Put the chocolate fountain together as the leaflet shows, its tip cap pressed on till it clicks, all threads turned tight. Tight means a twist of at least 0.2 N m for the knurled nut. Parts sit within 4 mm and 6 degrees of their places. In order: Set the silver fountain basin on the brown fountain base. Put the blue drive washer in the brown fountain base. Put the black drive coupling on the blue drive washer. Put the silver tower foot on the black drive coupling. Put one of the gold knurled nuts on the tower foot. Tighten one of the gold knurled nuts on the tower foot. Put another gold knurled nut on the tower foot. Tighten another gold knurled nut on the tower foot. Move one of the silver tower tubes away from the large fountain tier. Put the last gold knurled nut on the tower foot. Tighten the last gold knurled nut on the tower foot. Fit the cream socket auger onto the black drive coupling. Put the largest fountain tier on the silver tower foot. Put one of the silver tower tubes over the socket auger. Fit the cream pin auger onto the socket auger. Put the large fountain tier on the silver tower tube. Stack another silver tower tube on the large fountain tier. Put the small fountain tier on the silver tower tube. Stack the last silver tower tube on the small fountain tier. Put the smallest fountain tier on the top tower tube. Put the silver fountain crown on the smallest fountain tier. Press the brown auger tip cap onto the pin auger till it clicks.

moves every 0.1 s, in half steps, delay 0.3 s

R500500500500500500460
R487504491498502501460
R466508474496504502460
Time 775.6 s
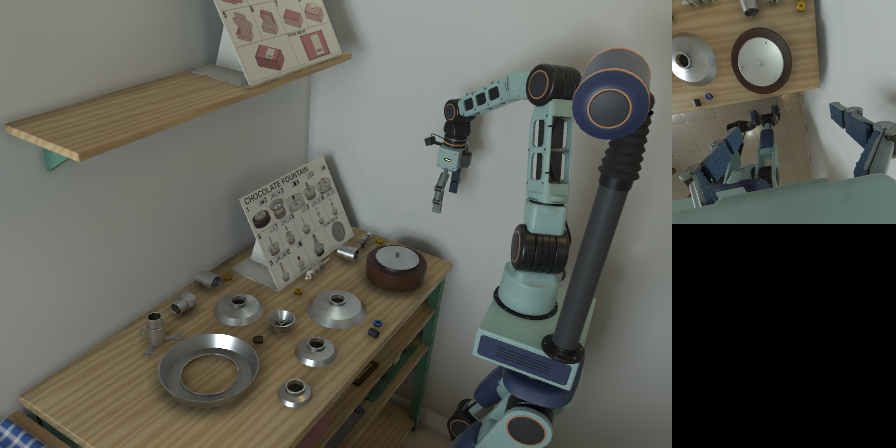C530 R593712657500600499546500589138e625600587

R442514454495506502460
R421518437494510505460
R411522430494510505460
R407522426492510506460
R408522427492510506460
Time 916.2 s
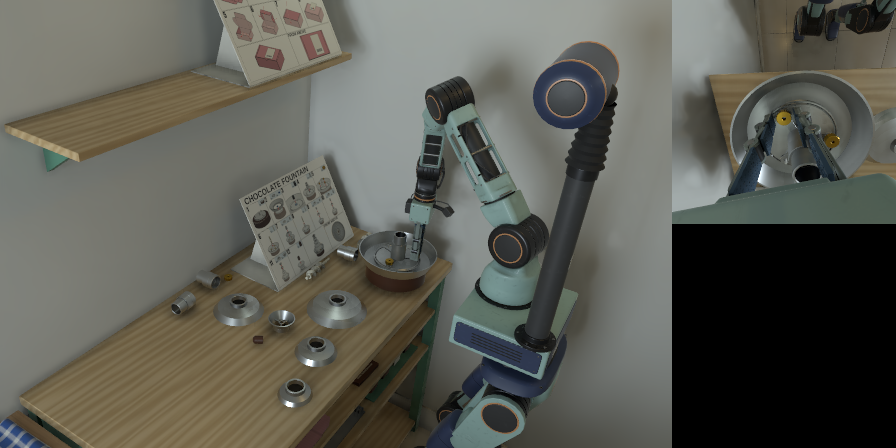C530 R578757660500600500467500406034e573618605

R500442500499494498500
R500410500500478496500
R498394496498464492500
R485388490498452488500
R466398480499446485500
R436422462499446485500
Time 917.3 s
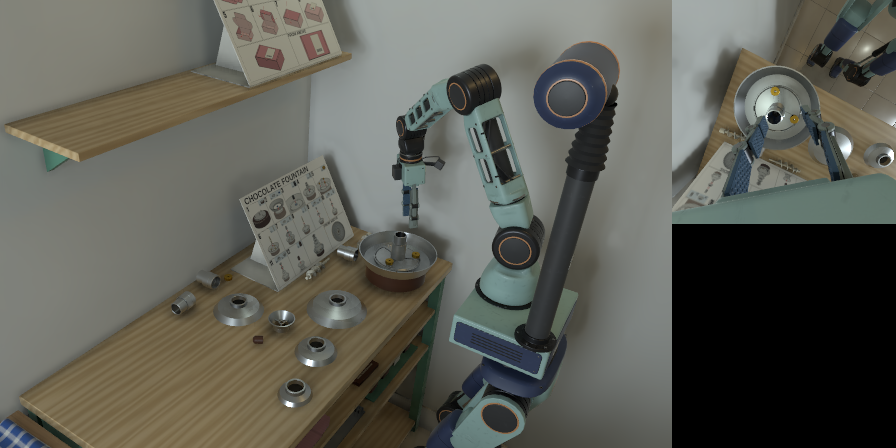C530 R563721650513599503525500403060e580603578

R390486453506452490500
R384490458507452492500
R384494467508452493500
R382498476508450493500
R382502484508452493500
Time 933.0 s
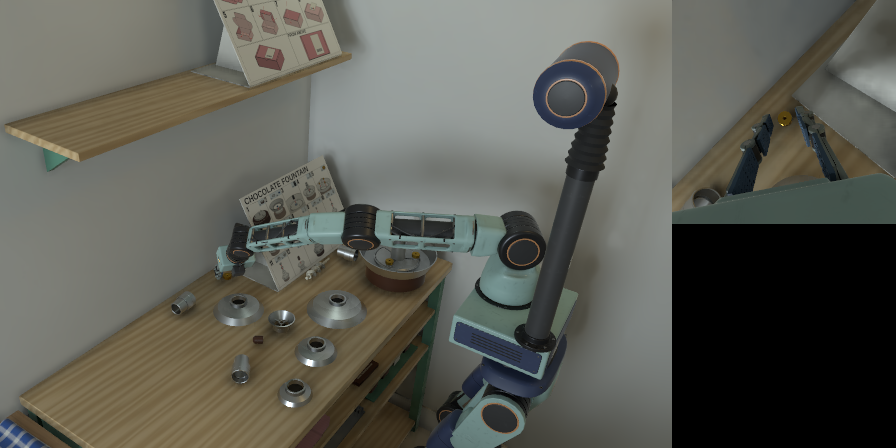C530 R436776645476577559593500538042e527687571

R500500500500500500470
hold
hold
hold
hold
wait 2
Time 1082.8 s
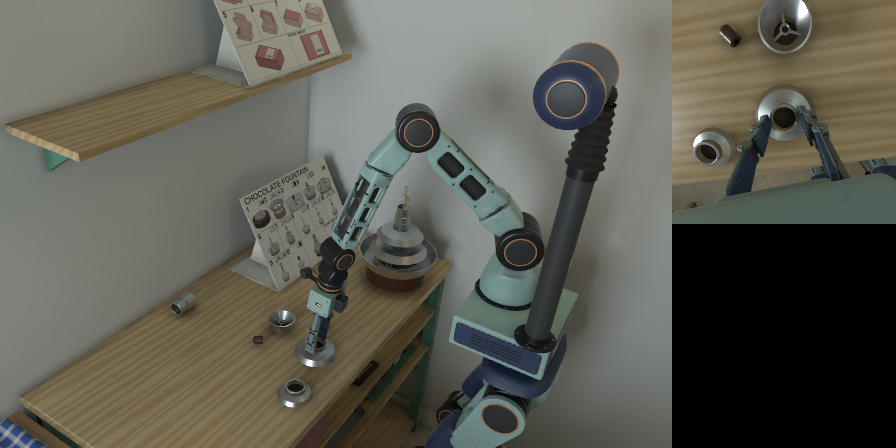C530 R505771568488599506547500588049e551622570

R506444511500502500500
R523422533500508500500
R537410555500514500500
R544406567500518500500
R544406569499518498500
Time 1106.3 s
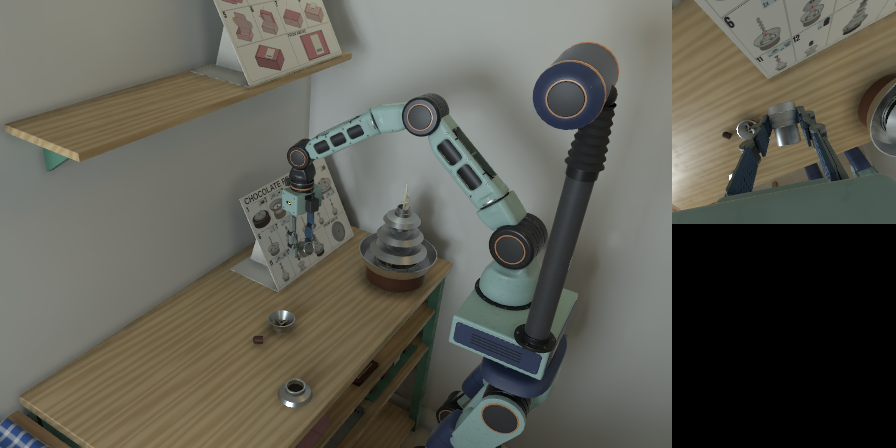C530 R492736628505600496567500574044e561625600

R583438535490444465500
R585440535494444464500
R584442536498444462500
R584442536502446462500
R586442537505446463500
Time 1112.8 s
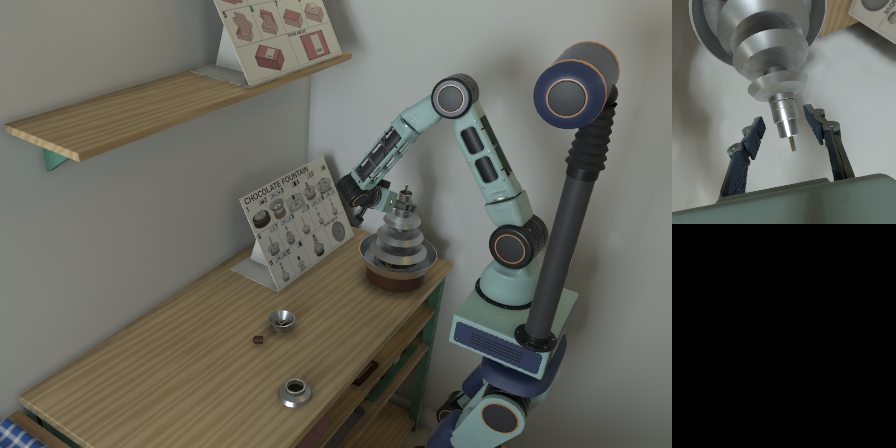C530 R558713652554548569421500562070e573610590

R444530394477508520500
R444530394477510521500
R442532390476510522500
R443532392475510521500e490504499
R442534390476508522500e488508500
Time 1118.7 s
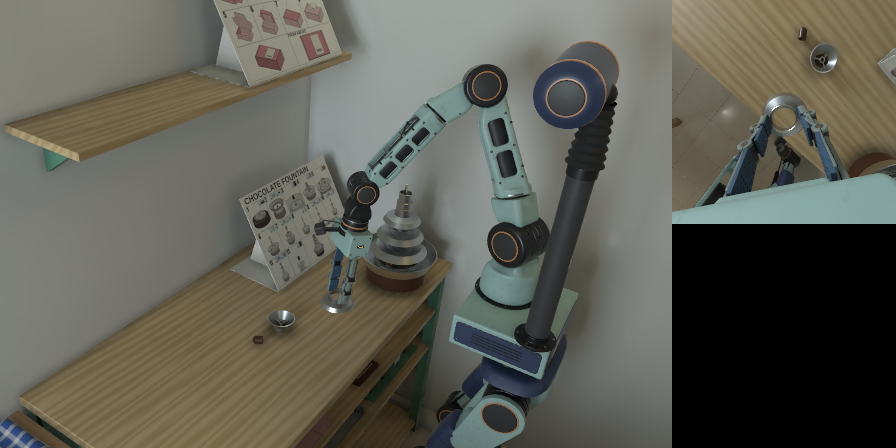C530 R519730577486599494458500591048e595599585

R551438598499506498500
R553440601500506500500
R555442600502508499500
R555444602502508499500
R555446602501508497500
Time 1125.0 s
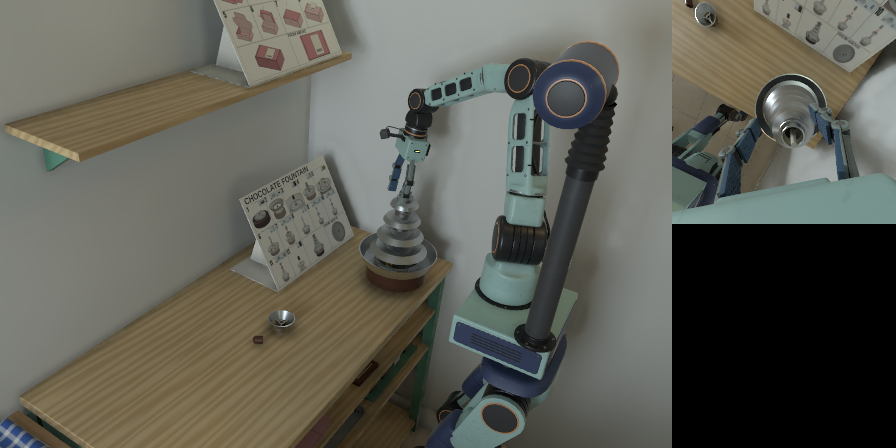C530 R556707656485599496479500598092e615600595

R415546428
R415548428
R417550427
R418554429500500500500
R419556430
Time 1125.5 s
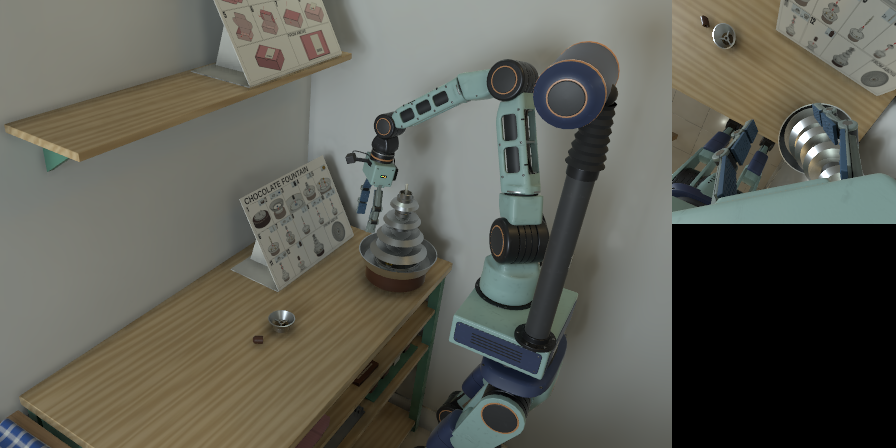C530 R530720634486599497479500598096e601603598

R420558432
R421560431
R423562435
R423564435
R423566435e419550494
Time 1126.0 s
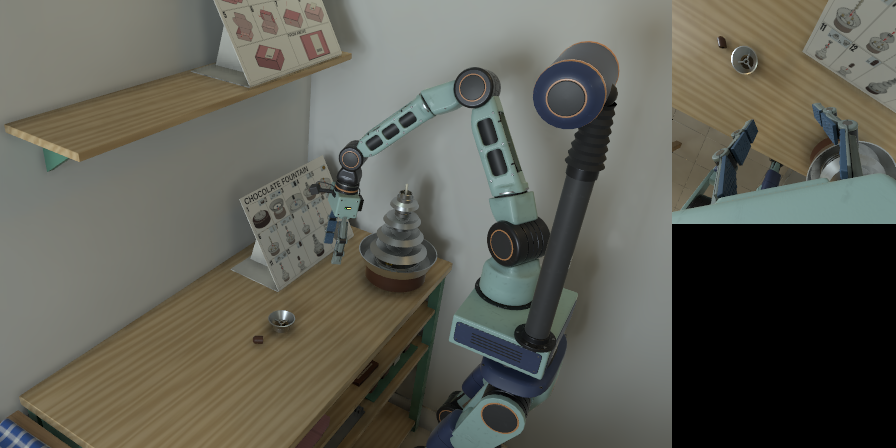C530 R510734617487599496479501598096e585609602

R426566435
R433564443
R444562451
R463556470
R482548487
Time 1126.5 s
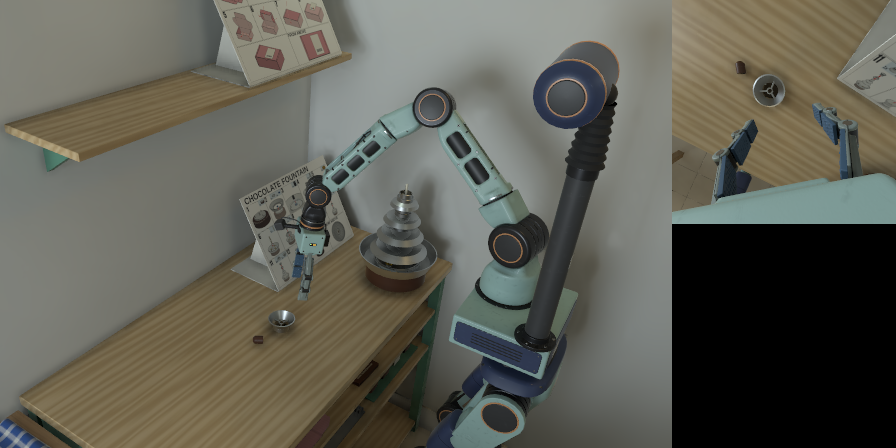C530 R489752599487599497479501598096e562623600

R495526498
hold
hold
R501500502
hold
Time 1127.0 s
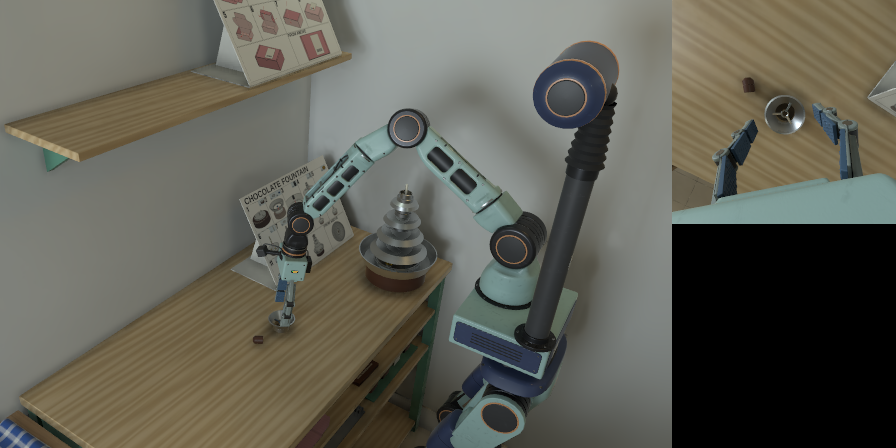C530 R480766591487599497479500598096e551633597

hold
R500512500
R498526501
R498530501
R500524500
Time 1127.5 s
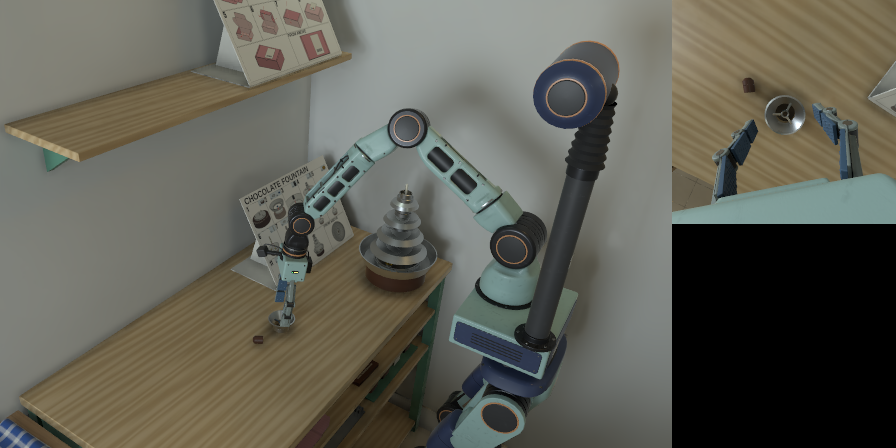C530 R480766591486599497479500598096e550634597

R500514500
hold
hold
hold
R499500498500500500465
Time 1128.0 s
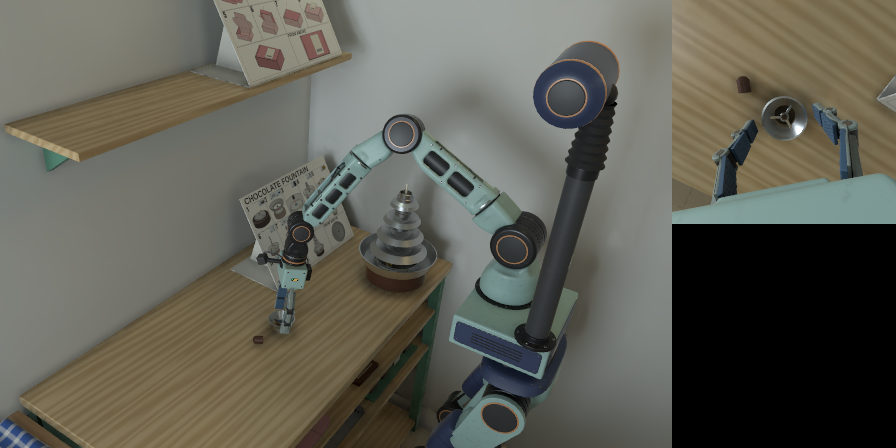C530 R480772592486599497479500598096e548637597

hold
hold
hold
hold
hold
hold
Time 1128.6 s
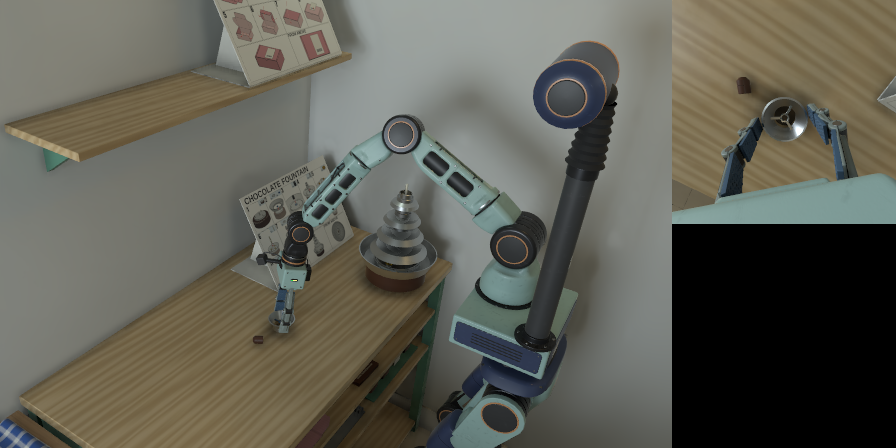C530 R480772591486599497479500598072e548637597

hold
hold
hold
R504472503
R512444509
R536426528
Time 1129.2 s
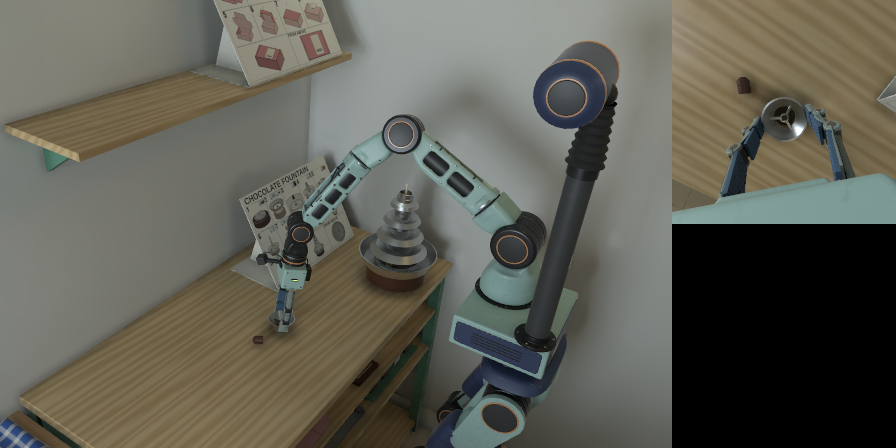C530 R480772591486599497479500598071e548637597

R558420548
R568418558
R572416561
R574416560
R573416558
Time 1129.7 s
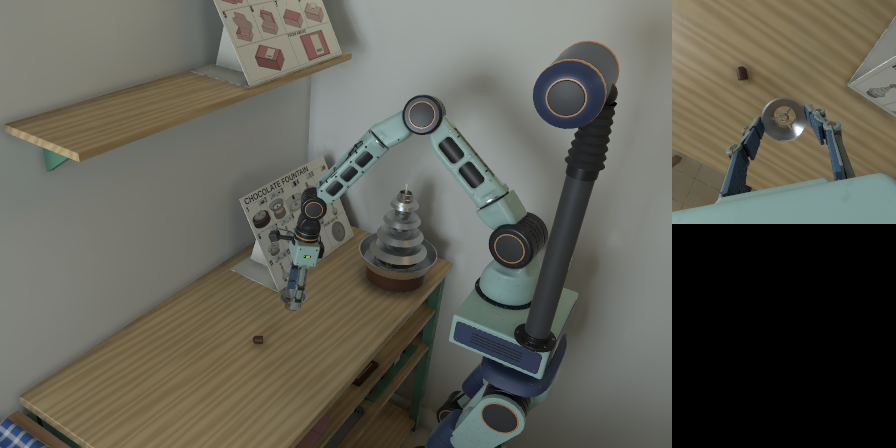C530 R491753600485599497479500598071e564622600

R572416561
R573418563
R576420564
R576420564
R577422563
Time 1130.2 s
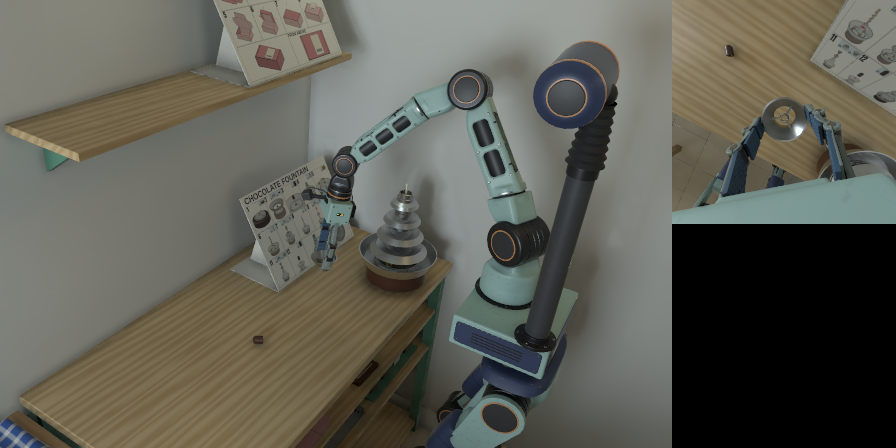C530 R511730616485599497479500598071e588607600

R578424564
R580426568
R580428568
R580430568501500497500
R581432570
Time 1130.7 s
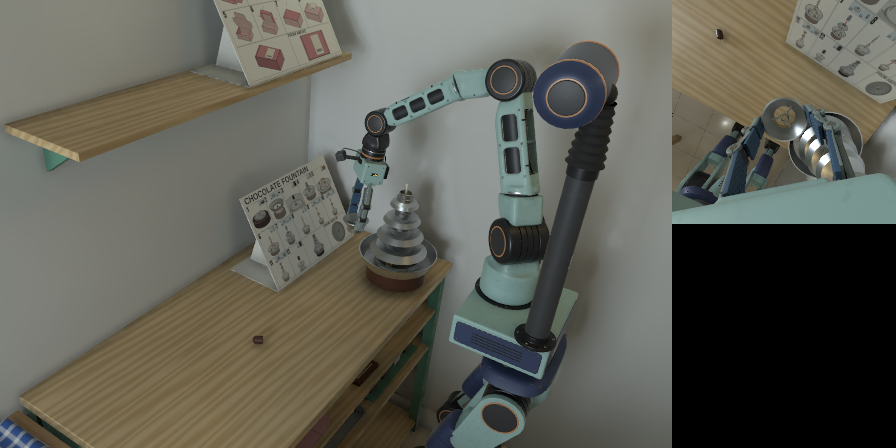C530 R532709634485599497479500598071e606599591

R581432570
R581436570
R578448564e523502508
R569466556
R545504537
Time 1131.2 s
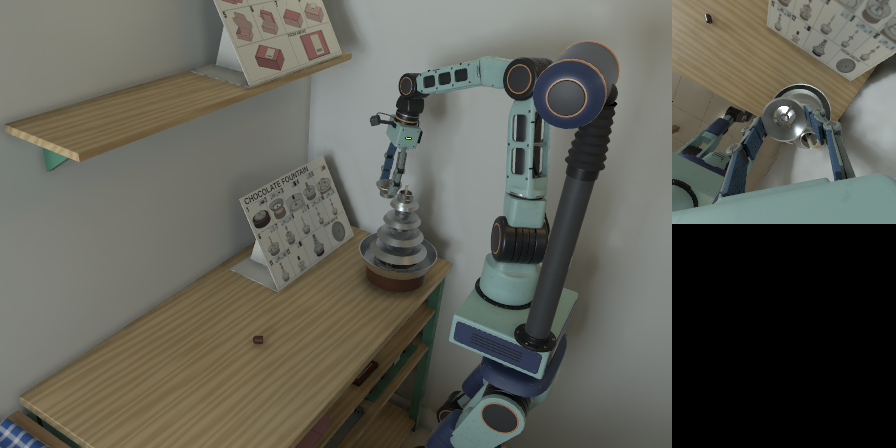C530 R554690652486599497479500598071e613596585

R515536515
R502532504
R500512500
hold
hold
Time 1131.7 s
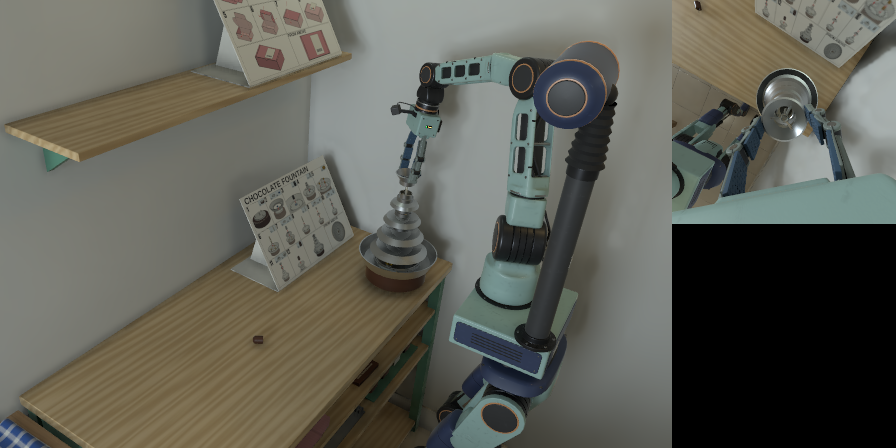C530 R564691660486599496479501598071e616598588

hold
R502502499
R503506501499500503500
R503508501
R503510501
R500510500
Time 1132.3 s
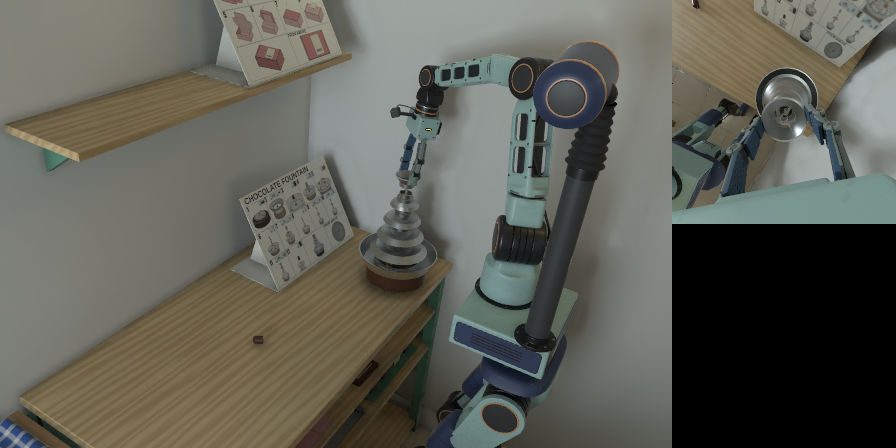C530 R565692660486599497479500598071e616598589

R500510500
R500510500
R500510500
R500510500
R500510500
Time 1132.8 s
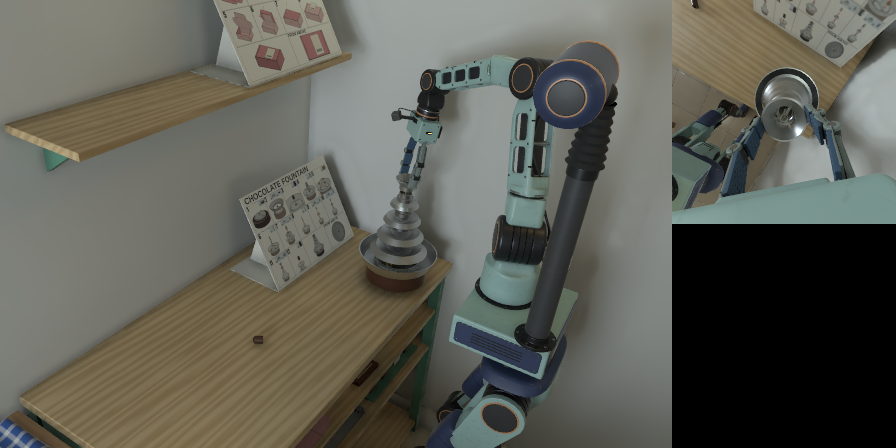C530 R565695660485599497479500598071e616598590

R500510500
R499510498
R499510498
R500510500
R501510502
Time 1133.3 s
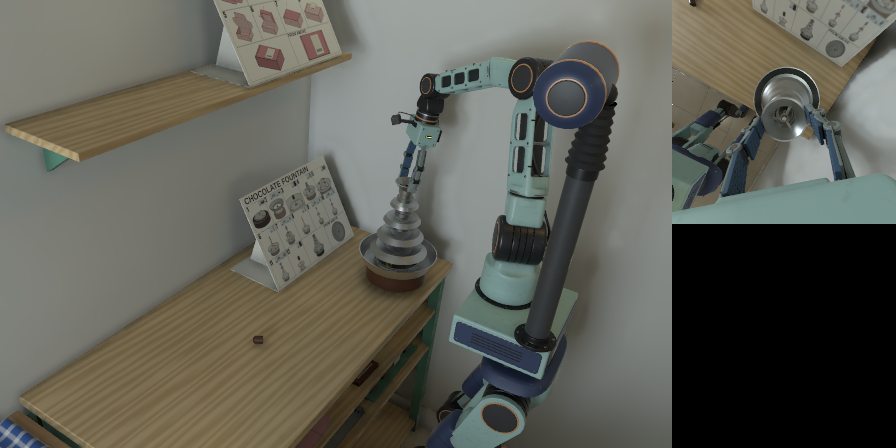C530 R565697660485599497479500598071e616598590

R500510500
R500510500
R500510500
hold
R500500500
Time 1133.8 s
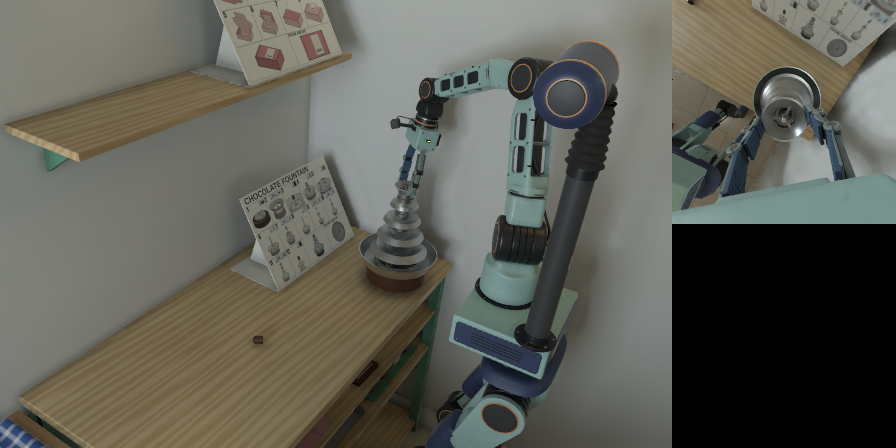C530 R565700660485599497479500598071e616599592

hold
hold
hold
hold
hold
R500500500500500500525
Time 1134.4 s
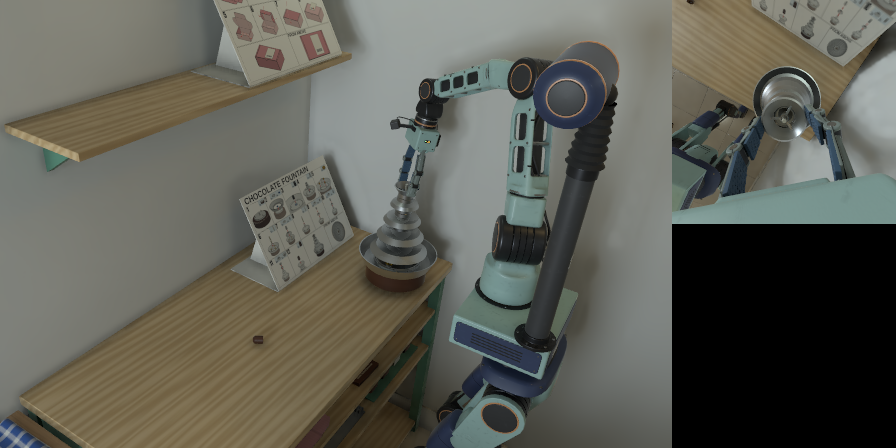C530 R565700660485599497479500598071e616599592

hold
hold
hold
hold
hold
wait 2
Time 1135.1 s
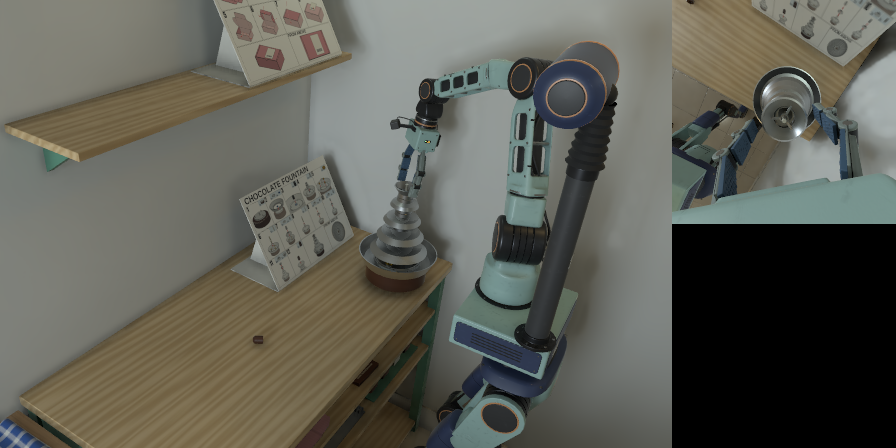C530 R565700660485599497479500598096e616599592

R491482491
R475466479501500497500
R445472453502502495500
R419490430501504493500
R406500419501504493500
R406504419501502493500
R405512417501502493500
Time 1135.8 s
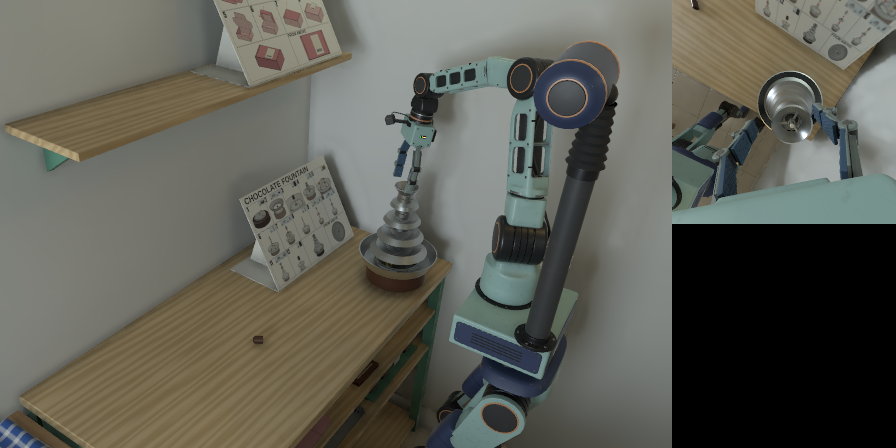C530 R556695653488599498480500598096e612597586

R404524420501504493500
R407536421501504493500
R410548424501504493500
R415560428501504493500
R417570431501504493500e424538541
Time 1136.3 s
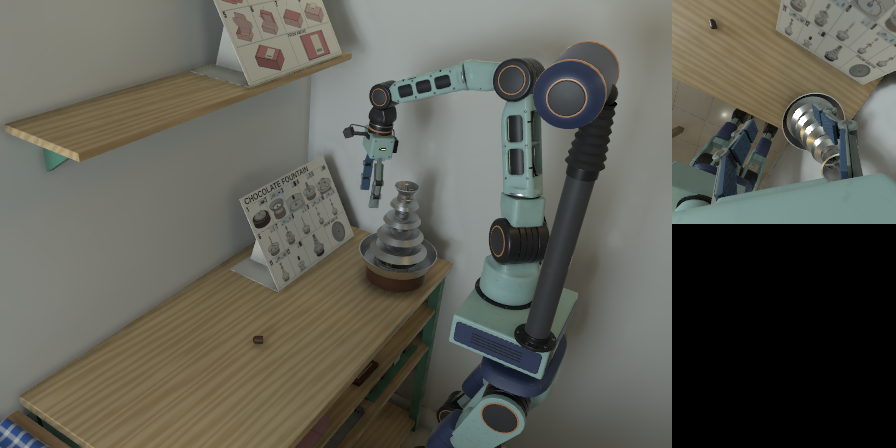C530 R530699631496600499483500599096e602599589

R421576434501504493500e419544535
R422578433501504493500e411550525
R423578435502504495500
R423576437502504495500
R422578436502504495500
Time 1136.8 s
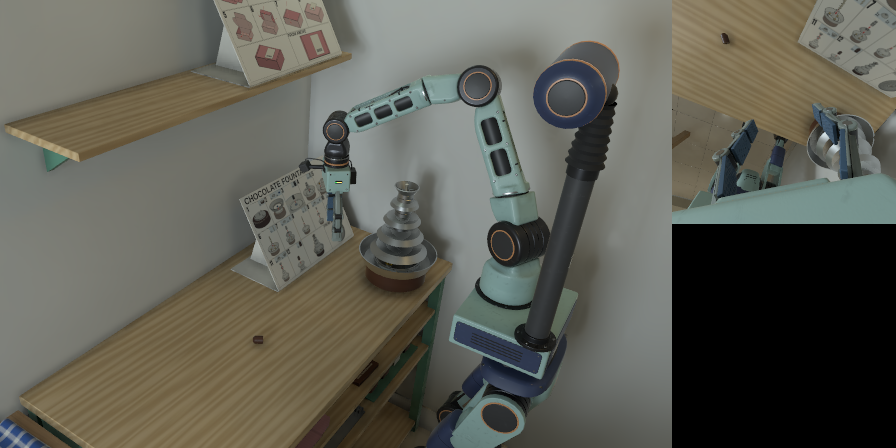C530 R508717612505600500487501599096e579610598

R421578434502504495500
R423578435501504493500
R424578436501502493500
R424578436502502495500
R424576436500504496500
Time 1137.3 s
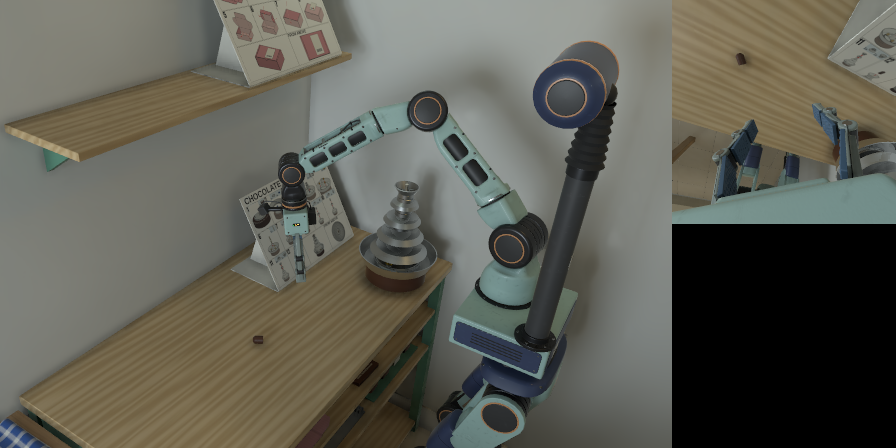C530 R486738594513599501491500600096e553630596

R429574441500504496500
R439572451501502497500
R460564469502502499500
R482554487
R493530499
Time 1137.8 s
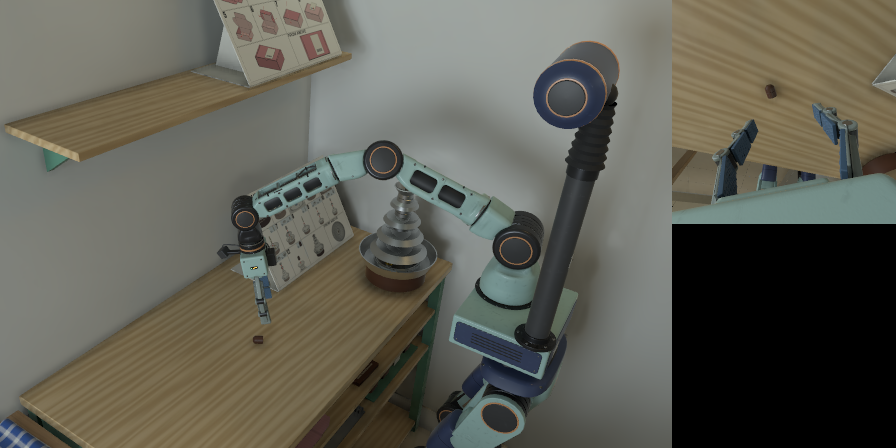C530 R468757579520598501494500600096e535653585

R496508502
hold
hold
hold
hold
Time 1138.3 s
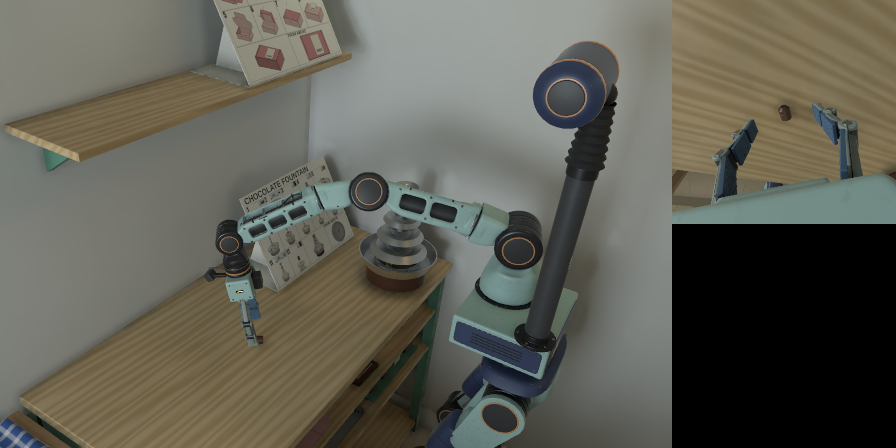C530 R463768574521598501495500600096e529667579

R498500501
hold
hold
hold
R500516500499500498460
R500532500499500498460
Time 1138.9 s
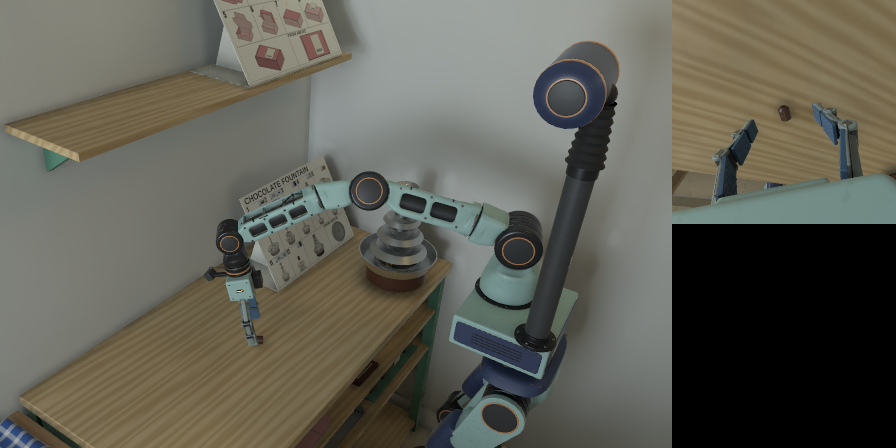C530 R462768575520598501495500600096e530667579

R500538500500500500460
R500530500500500500460
R500516500500500500467
hold
hold
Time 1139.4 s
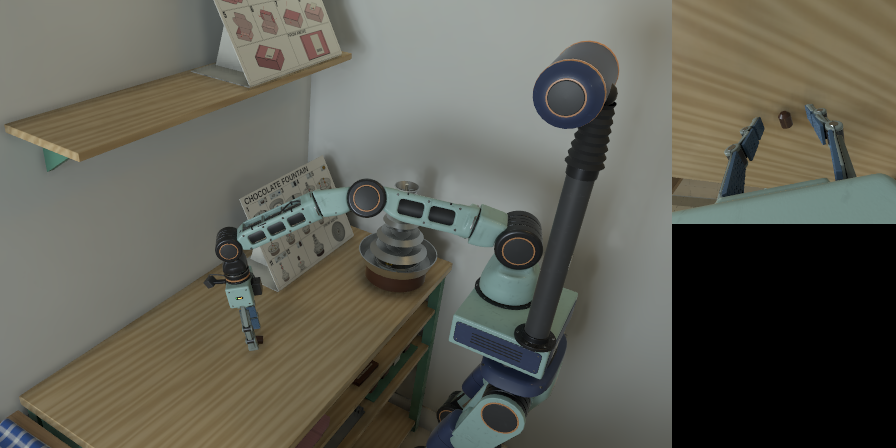C530 R463775575521598501495500600061e529672579

hold
hold
hold
R500500500500500500468
hold
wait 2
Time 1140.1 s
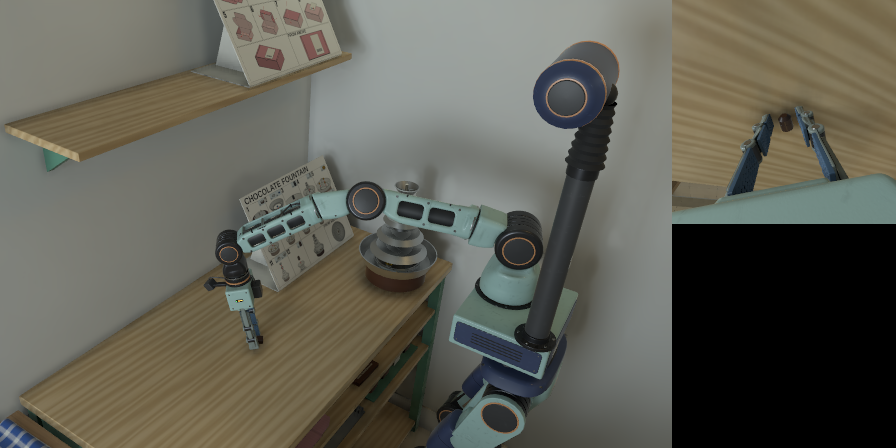C530 R462776575521598501495500600042e528673579

hold
hold
hold
hold
R504474503499502503500
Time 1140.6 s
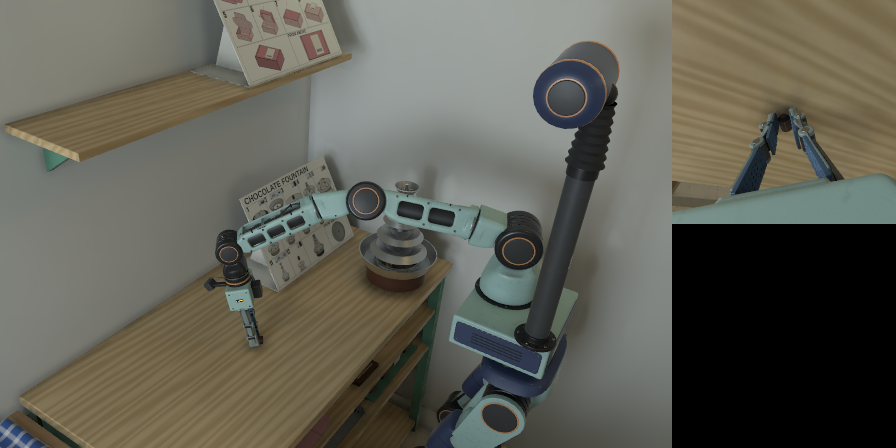C530 R462776575521598501495500600021e528673579

R508448507500506504500e517440527
R522434520500518512500
R536438533501530518500
R548434542502536524500
R558424548504542528500
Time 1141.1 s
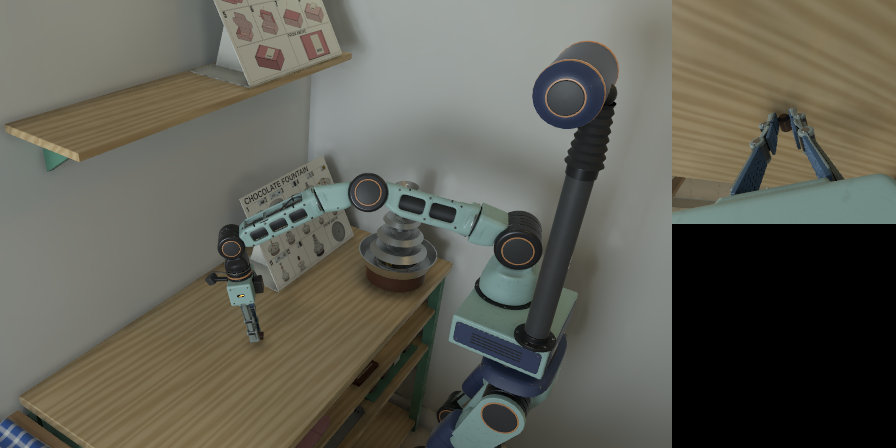C530 R464769576518598501499500600021e532660584

R565416553505546529500
R569414556509548529500
R567416557513550527500
R566416555517550527500
R566416555520548523500
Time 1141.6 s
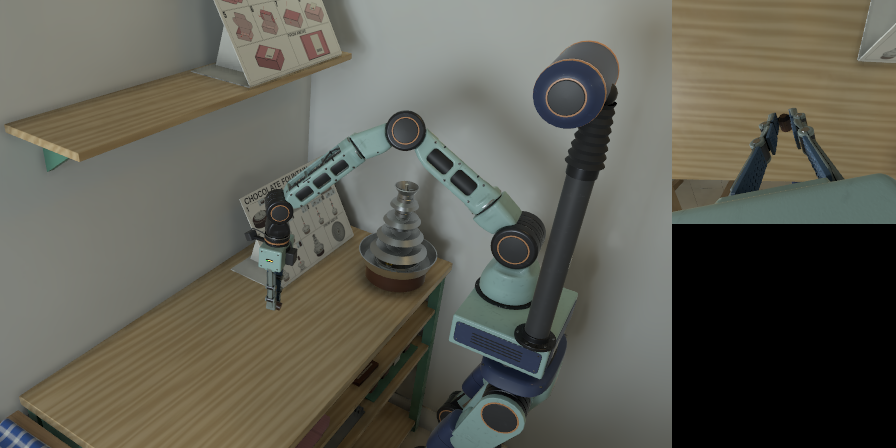C530 R478749588491600503536500593021e557622590

R565416556521548523500
R566416558525550521500
R567414557527550520500
R567414557529550516500
R567416559532550512500
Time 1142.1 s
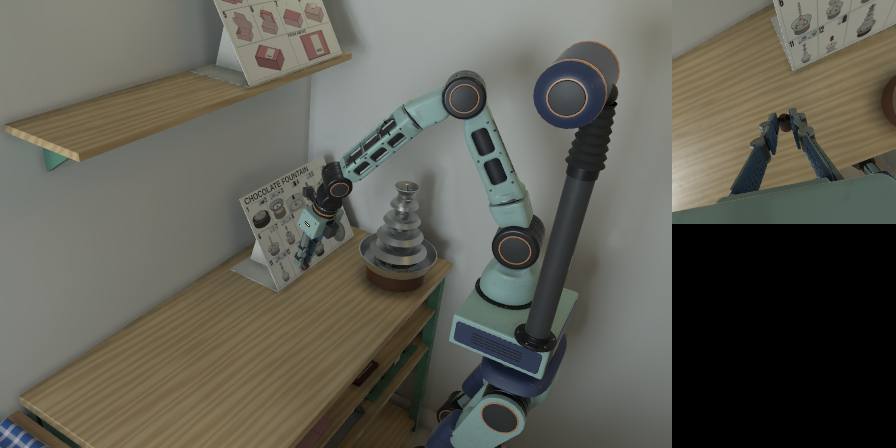C530 R496726604473592528574501567021e581601571

R566416562534552511500
R568418563536552508500
R574424565537552505500
R579434571539554501500
R586446574539556497500
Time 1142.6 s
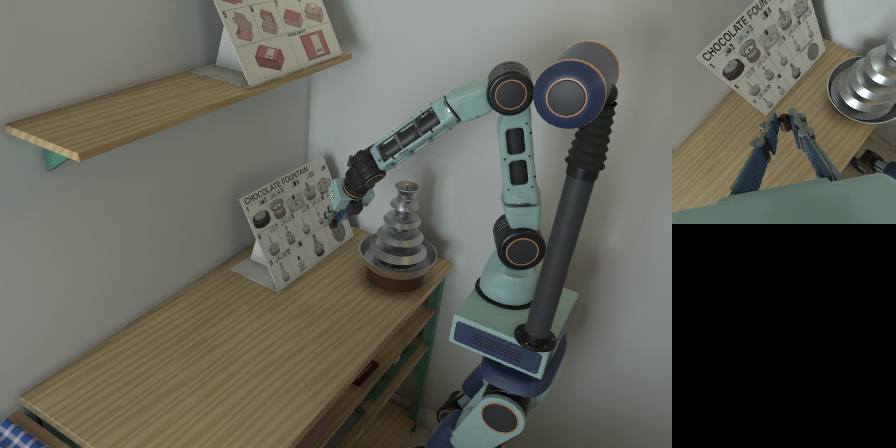C530 R515702619482576563596501527021e597595562

R589462575537554493500
R591474576538552491500
R595486578536552487500
R590496577534550486500e416534530
R584500570530546484500
